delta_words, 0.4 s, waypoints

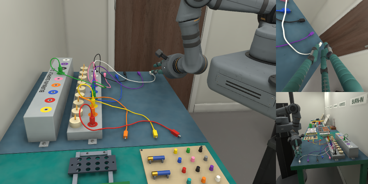R 109 372 1012, -37 41 83, -16 -91 38, 22. Base. Camera 415, 3 44 90, 100 -6 0

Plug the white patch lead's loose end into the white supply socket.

R left 14 down 19 away 32 tipright 1 B500500500
